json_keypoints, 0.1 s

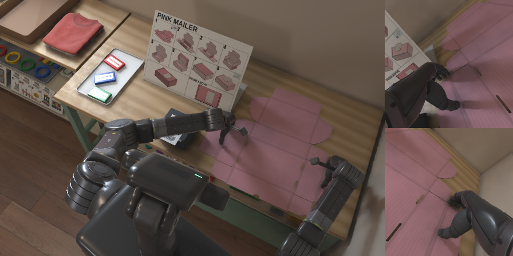R 650 -203 758, -6 3 -100, 98 20 -6, 76, tips 15 2 124, 21 92 125, 4 94 125, -12 93 122, -28 94 107. L 569 187 758, -5 -6 -100, -98 -20 6, 76, tips 15 -2 124, 21 -92 125, 4 -94 125, -12 -92 122, -28 -94 107. Base. Camera -88 -143 1924, 43 32 -84, 62 -79 1
{"right": {"points": [657.5, -207.6, 877.6, 602.9, -213.2, 760.7, 696.6, -193.7, 755.2], "thumb": [15.1, 1.7, 124.3], "index": [21.0, 91.6, 125.2], "middle": [3.9, 93.6, 125.4], "ring": [-12.4, 92.6, 121.6], "little": [-28.1, 93.9, 107.4]}, "left": {"points": [574.4, 194.3, 877.6, 522.0, 177.4, 760.6, 616.1, 196.5, 755.2], "thumb": [15.2, -1.7, 124.3], "index": [21.0, -91.6, 125.2], "middle": [3.7, -94.2, 125.2], "ring": [-12.4, -92.5, 121.6], "little": [-28.1, -93.9, 107.4]}, "base": [0.0, 0.0, 0.000]}

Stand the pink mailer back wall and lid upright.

{"right": {"points": [635.9, -216.7, 876.4, 580.1, -222.1, 760.1, 673.0, -202.8, 753.6], "thumb": [15.2, 1.4, 124.3], "index": [21.0, 91.7, 125.1], "middle": [4.1, 91.6, 125.7], "ring": [-12.5, 92.2, 121.7]}, "left": {"points": [554.7, 186.2, 877.2, 501.3, 169.0, 760.9, 594.6, 187.9, 754.4], "thumb": [15.3, -1.4, 124.3], "index": [21.0, -91.7, 125.1], "middle": [4.5, -91.4, 126.1], "ring": [-12.5, -92.2, 121.6]}, "base": [0.0, -0.2, 0.000]}
